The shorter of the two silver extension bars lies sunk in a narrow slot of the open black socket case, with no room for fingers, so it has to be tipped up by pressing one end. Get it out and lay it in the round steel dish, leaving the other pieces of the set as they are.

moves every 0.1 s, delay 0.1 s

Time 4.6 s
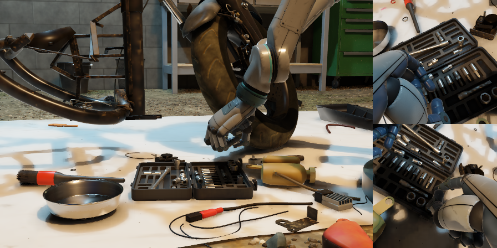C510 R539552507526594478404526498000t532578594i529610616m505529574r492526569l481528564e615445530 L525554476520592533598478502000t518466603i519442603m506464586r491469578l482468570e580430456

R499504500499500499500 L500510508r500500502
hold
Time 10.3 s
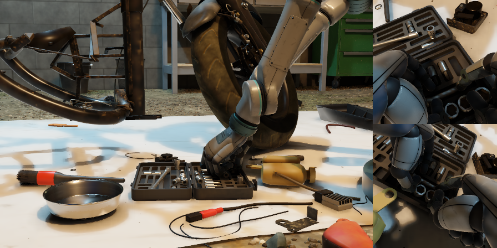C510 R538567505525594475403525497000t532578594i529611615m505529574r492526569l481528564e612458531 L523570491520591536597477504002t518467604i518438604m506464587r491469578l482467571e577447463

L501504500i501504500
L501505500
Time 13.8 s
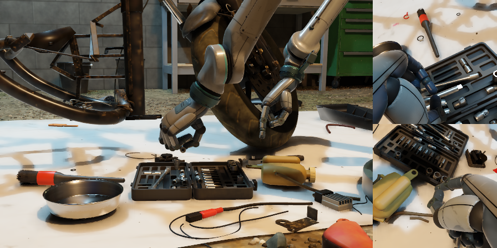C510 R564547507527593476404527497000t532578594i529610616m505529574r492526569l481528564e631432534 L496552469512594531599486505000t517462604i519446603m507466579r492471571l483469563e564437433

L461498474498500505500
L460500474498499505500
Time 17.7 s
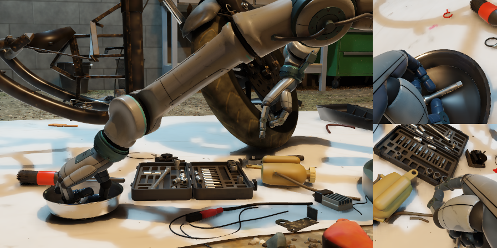C510 R564547507527593476404527497000t532578594i529610616m505529574r492526569l481528564e631432534 L450571439499597525600500506001t517468604i519439604m507466580r492470573l482469565e548483407

L500496500m500499503r500499503l500499502
L500490500l500499502
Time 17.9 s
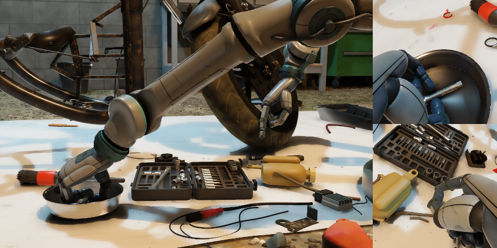C510 R564547507527593476404527497000t532578594i529610616m505529574r492526569l481528564e631432534 L450571440499597525600500506002t517468604i518437604m507465582r492470575l482469567e548483407

L502481500m499499503l500499502
L505471499l500499502
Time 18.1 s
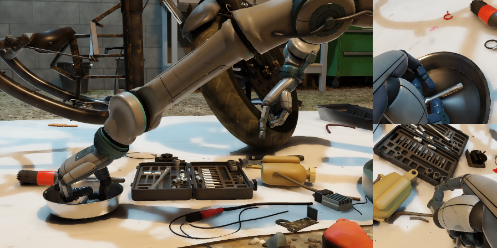C510 R564547507527593476404527497000t532578594i529610616m505529574r492526569l481528564e631432534 L450569440499597525600500506001t517467604i519437605m507464584r492469577l482469568e548481407

L510464498l500499502
L517462497m500500501
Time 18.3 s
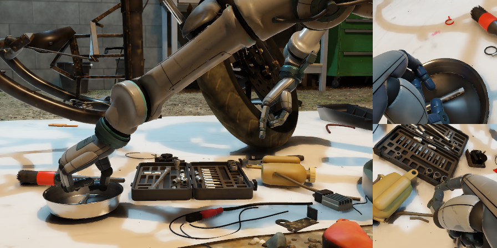C510 R564547507527593476404527497000t532578594i529610616m505529574r492526569l481528564e631432535 L451563440498597525600500506001t517467604i519437605m506464585r492469578l482468569e548475405

L523463496
L528465496
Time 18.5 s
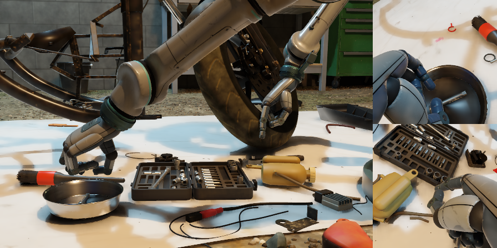C510 R564547507527593476404527497000t532578594i529610616m505529574r492526569l481528564e631432535 L455555439498597525600500506001t517467604i519437605m506464586r492469578l482468570e550465403

L530471496
L530476496e519463496
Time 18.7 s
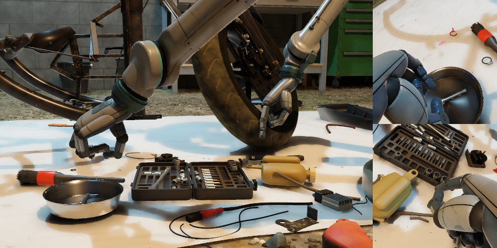C510 R564547507527593476404527497000t532578594i529610616m505529574r492526569l481528564e631433535 L461547438498597525600500506001t517467604i519437605m506464586r492469578l482468570e554454401

L525483496e516472498
L518489498e512481500
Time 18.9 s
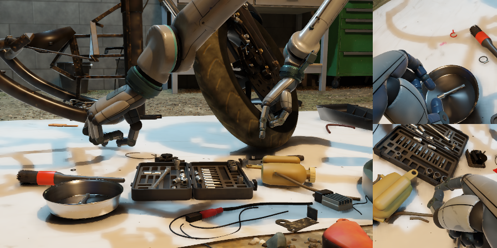C510 R564547507527593476404527497000t532578594i529610616m505529574r492526569l481528564e631433535 L467542437498597525600500507001t517467604i519437605m506464586r492469578l482468570e558445401

L511494499e507489500
Le503496498
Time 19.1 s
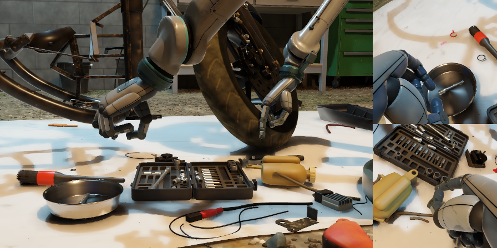C510 R564547507527593476404527497000t532578594i529610616m505529574r492526569l481528564e631433535 L471539436498597525600500506001t517467604i519437605m506464586r492469578l482468570e561441401

hold
hold
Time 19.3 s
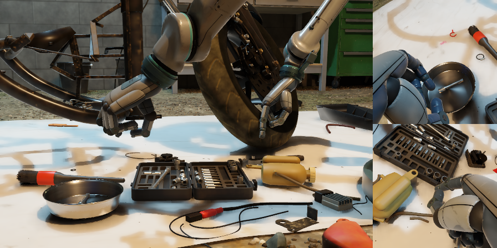C510 R564546507527593476404527497000t532578594i529610616m505529574r492526569l481528564e631432535 L472538436498597525600500506001t517467604i519437605m506464586r492469578l482468570e561439401

L500500500
hold
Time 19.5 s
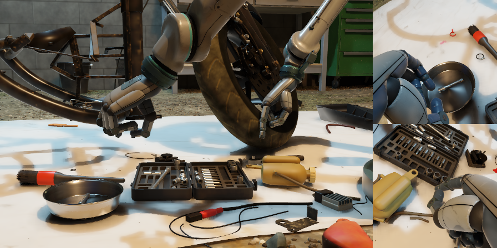C510 R564547507527593476404527497000t532578594i529610616m505529574r492526569l481528564e631432534 L472539436499597525600500506001t517467604i519437605m506464586r492469578l482468570e561440401

hold
hold
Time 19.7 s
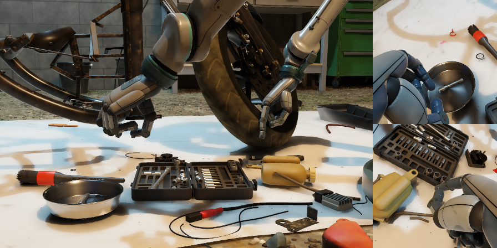C510 R564547507527593476404527497000t532578594i529610616m505529574r492526569l481528564e631432534 L472539436499597525600500506001t517467604i519437605m506464586r492469578l482468570e561440401

hold
hold
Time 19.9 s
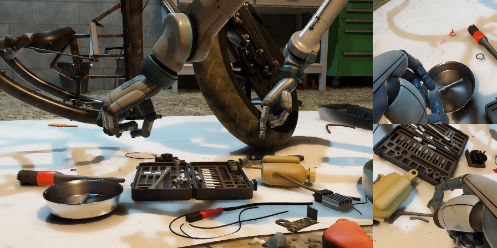C510 R564547507527593476404527497000t532578594i529610616m505529574r492526569l481528564e631432534 L472539436499597525600500506001t517467604i519437605m506464586r492469578l482468570e561440401

hold
hold
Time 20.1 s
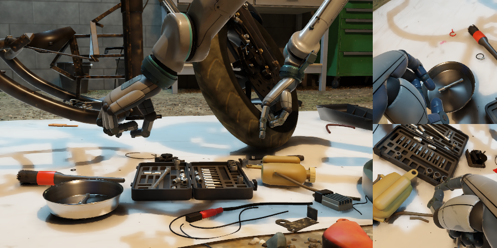C510 R564547507527593476404527497000t532578594i529610616m505529574r492526569l481528564e631432534 L472539436499597525600500506001t517467604i519437605m506464586r492469578l482468570e561440401

done
